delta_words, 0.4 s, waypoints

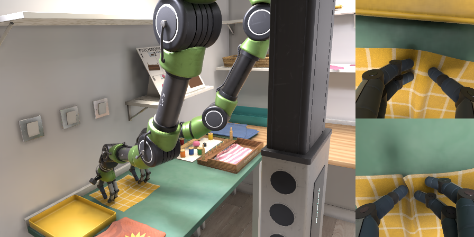R -223 653 1244, 0 100 0, 80 0 -60, 17, tips 0 -20 146, 12 24 146, -12 6 147. L -336 653 1094, 1 100 -1, -80 1 59, 21, tips 0 29 146, 12 -10 147, -12 -8 147. Base. Camera 670, -2 28 96, 100 6 0

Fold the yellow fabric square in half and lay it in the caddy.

R right 1 down 3 tipaway 0 close 17t500530485i500478492m500477487 L down 3 tipaway 0 close 18t500485496i500512495m500512495 B500500500
